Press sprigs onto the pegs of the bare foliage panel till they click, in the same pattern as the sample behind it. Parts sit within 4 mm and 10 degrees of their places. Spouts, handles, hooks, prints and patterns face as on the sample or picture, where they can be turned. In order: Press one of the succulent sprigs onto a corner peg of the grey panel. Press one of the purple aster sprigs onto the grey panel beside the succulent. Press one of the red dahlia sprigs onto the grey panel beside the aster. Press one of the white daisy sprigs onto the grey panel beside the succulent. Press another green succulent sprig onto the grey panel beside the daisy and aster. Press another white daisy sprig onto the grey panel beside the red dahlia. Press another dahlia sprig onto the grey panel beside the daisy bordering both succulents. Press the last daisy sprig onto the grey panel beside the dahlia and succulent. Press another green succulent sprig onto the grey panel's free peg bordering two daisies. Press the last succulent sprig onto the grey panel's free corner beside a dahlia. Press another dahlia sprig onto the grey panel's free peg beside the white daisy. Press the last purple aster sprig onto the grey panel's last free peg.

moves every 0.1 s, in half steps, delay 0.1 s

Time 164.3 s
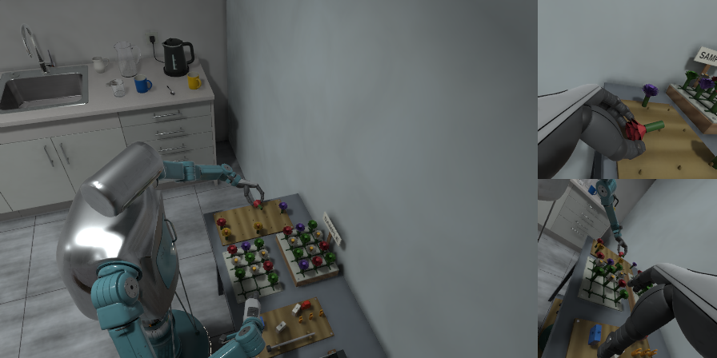C545 R508812389502597526509474596096t515488623i521606624m504606625e449780314 L509849555539557428412500452036t515480624i521428626m504429625e424787537

L500444494502500500500m500499500
L503430478506502500500t500495499i500504499m500501500e426472541
L504420458512506498500m500502500e428454547
L504426434520510497500
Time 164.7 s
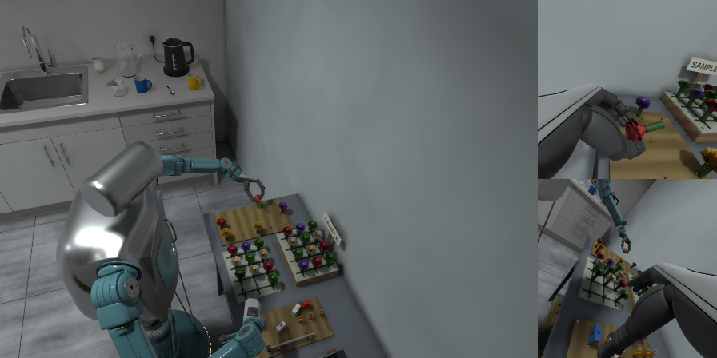C545 R508812389502597526509474596096t515488623i521606624m504606625e449780314 L509835551538561430411502454035t515479624i521429625m504430625e409781546

L507440418528514497500t501496500
L507458410532516497500i499503500
L507474412534516497500
L505486430528514499500e525436529
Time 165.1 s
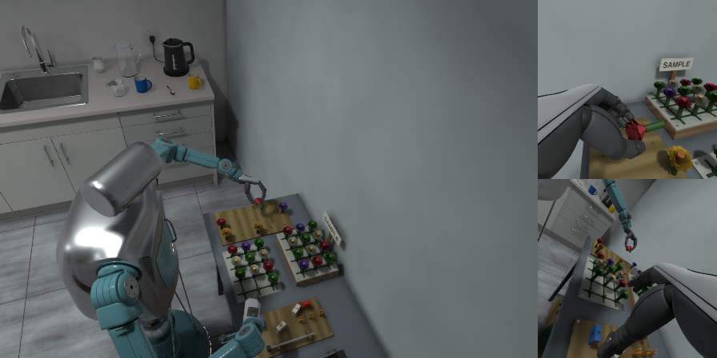C545 R508812389502597526509474596096t515488623i521606624m504606625e449780314 L510826533532576443407513465035t515479625i521429626m504430625e406766554

L502490452518510499500
L501496460514508499500e508492502
L501498462514508499500e498516494
L502498456516508499500
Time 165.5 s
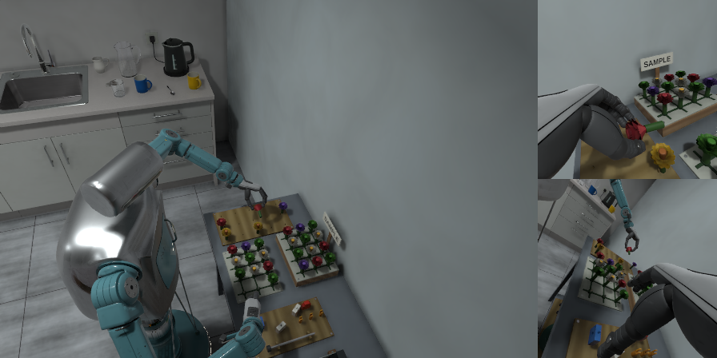C545 R508812389502597526509474596096t515488623i521606624m504606625e449780314 L510825524530582451405518474034t515479625i521429626m504430625e408763556

L504498444526512499500
L504498434534514499500
L505498430536514497500
L505498430534514497500
